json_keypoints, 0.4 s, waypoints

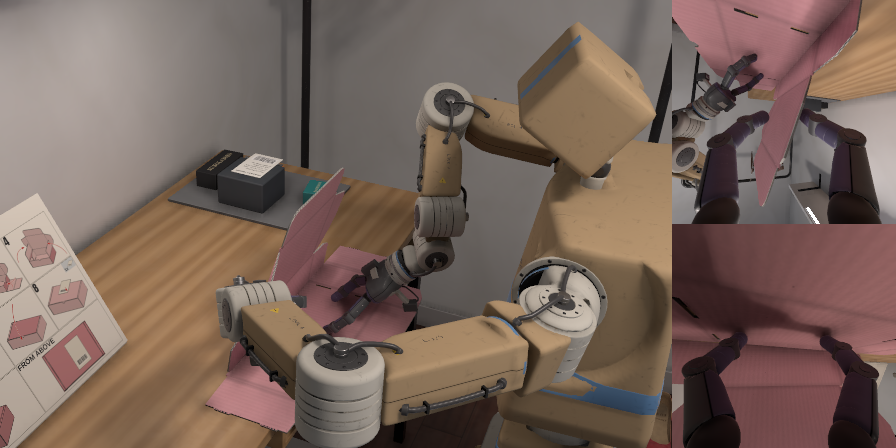R 439 -25 17, 70 19 -69, -26 97 0, 86, tips 0 -52 146, 0 51 147. L 469 160 149, 22 -82 -52, 94 31 -9, 35, tips 0 26 146, 0 -25 146. Base. Camera -17 1110 897, 33 -81 -49, -92 -39 3
{"right": {"points": [354.1, -47.8, 98.8, 452.0, -76.4, 16.4, 425.0, 26.0, 16.8], "thumb": [0.0, -51.6, 146.0], "index": [0.0, 51.0, 146.5]}, "left": {"points": [441.7, 258.7, 211.8, 494.4, 168.4, 146.9, 442.8, 151.2, 151.9], "thumb": [0.0, 25.8, 146.1], "index": [0.0, -25.4, 146.3]}, "base": [0.0, 0.0, 0.000]}

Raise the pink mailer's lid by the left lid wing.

{"right": {"points": [354.4, -47.4, 93.7, 451.2, -77.0, 10.2, 424.6, 25.7, 10.4], "thumb": [0.0, -50.9, 146.3], "index": [0.0, 51.8, 147.1]}, "left": {"points": [390.3, 264.5, 178.7, 436.4, 167.5, 119.3, 385.6, 162.1, 111.2], "thumb": [0.0, 22.7, 144.5], "index": [0.0, -25.9, 146.6]}, "base": [-0.1, 0.1, 0.000]}
